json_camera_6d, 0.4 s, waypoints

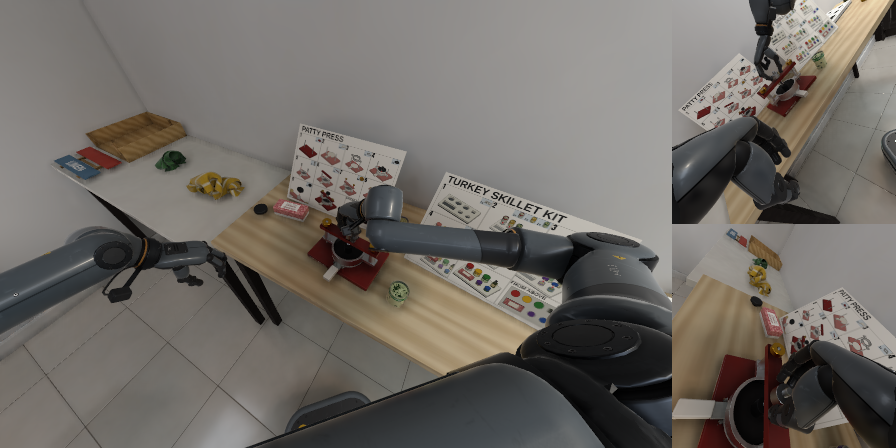R 38 25 670, 0 67 75, -46 -66 59, 33, tips 16 21 124, 26 71 125, 6 71 124, -14 43 56. L -323 133 569, 1 66 75, -82 44 -37, 34, tips 17 -22 124, 26 -72 125, 6 -72 124, -13 -40 66. Base. Camera 645, 0 -67 -74
{"right": {"position": [0.038, 0.025, 0.670], "rotation": [-0.888, 0.343, -0.306, -0.460, -0.663, 0.591], "gripper": 0.033, "thumb": [0.016, 0.021, 0.124], "index": [0.026, 0.071, 0.125], "middle": [0.006, 0.071, 0.124], "ring": [-0.014, 0.043, 0.056]}, "left": {"position": [-0.323, 0.133, 0.569], "rotation": [0.578, 0.609, -0.544, -0.816, 0.442, -0.373], "gripper": 0.034, "thumb": [0.017, -0.022, 0.124], "index": [0.026, -0.072, 0.125], "middle": [0.006, -0.072, 0.124], "ring": [-0.013, -0.040, 0.066]}, "base": [0.000, 0.000, 0.000]}

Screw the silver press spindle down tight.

{"right": {"position": [0.040, 0.025, 0.670], "rotation": [-0.405, 0.678, -0.613, -0.914, -0.298, 0.273], "gripper": 0.034, "thumb": [0.017, 0.021, 0.124], "index": [0.026, 0.072, 0.125], "middle": [0.006, 0.070, 0.124], "ring": [-0.013, 0.041, 0.065]}, "left": {"position": [-0.323, 0.133, 0.570], "rotation": [0.578, 0.609, -0.544, -0.816, 0.442, -0.373], "gripper": 0.034, "thumb": [0.017, -0.021, 0.124], "index": [0.026, -0.072, 0.125], "middle": [0.006, -0.072, 0.125], "ring": [-0.013, -0.040, 0.066]}, "base": [0.000, 0.000, -0.001]}
